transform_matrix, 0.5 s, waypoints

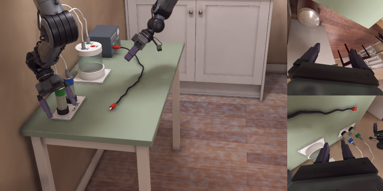R 111 -278 921, 23 75 -62, -63 60 50, 39. L -38 233 929, -62 7 -78, -58 -72 39, 94. Base. Camera -1162 962 1678, 61 -63 -48, -74 -67 -5
right matrix: -0.745 -0.626 0.231 0.111 -0.272 0.601 0.751 -0.278 -0.609 0.496 -0.618 0.921; gripper: 0.039
left matrix: 0.529 -0.578 -0.622 -0.038 -0.695 -0.715 0.074 0.233 -0.488 0.393 -0.780 0.929; gripper: 0.094
base: 0.000 0.000 0.000

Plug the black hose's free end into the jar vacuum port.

right matrix: -0.951 0.310 0.017 0.053 0.201 0.571 0.796 -0.204 0.237 0.760 -0.605 0.902
